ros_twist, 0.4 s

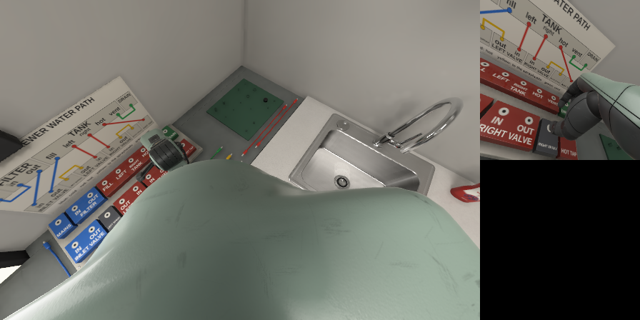R 483 193 1043, 18 11 -98, 91 35 21, 21, tips 19 28 149, 20 85 150, 8 53 90, -13 49 79. Base. Camera 86 -20 1639, 38 -14 -91, -34 -94 0

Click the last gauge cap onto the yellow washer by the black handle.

twist: {linear: {x: 0.161, y: -0.329, z: -0.042}, angular: {x: 0.04, y: 0.15, z: -0.88}}
gripper: {position: 0.021}
thumb: {thumb_x: 0.000, thumb_y: 0.000, thumb_z: 0.000}
index: {index_x: 0.000, index_y: 0.000, index_z: 0.000}
middle: {middle_x: 0.000, middle_y: 0.000, middle_z: 0.000}
ring: {ring_x: 0.000, ring_y: 0.000, ring_z: 0.000}
cmd_vel: {linear: {x: 0.000, y: 0.000}, angular: {z: 0.000}}
